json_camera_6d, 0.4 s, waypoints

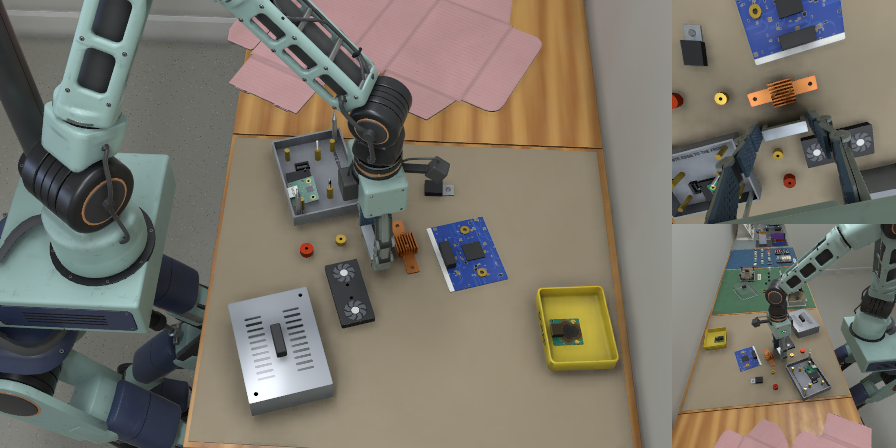R 57 20 1375, 1 56 83, 24 80 -55, 69. Base. Camera 1176, -1 -57 -82
{"arm": {"position": [0.057, 0.020, 1.375], "rotation": [0.971, -0.204, 0.128, 0.241, 0.801, -0.548], "gripper": 0.069}, "base": [0.000, 0.000, 0.000]}

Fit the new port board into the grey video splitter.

{"arm": {"position": [0.042, -0.012, 1.356], "rotation": [0.971, -0.204, 0.128, 0.241, 0.801, -0.548], "gripper": 0.048}, "base": [0.000, 0.000, 0.000]}
